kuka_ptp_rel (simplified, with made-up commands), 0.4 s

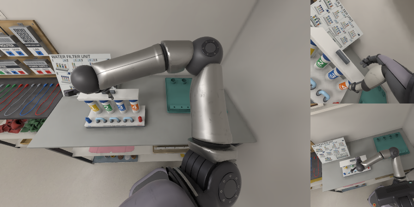R joints 130 29 70 111 -102 -91 104, 497 -48 287, 14 -8 -99, 87 -46 16, 60, tips 12 3 105, 20 75 106, 5 76 106, -8 34 55. Torso joints 707. Base. Head -31 52. Camera 115 -40 613, 53 -32 -78, -51 -86 0

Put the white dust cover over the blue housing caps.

PTP_REL {A1 0.45, A2 0.41, A3 0.30, A4 0.81, A5 0.42, A6 -0.43, A7 0.22}
GRIP(59.8)
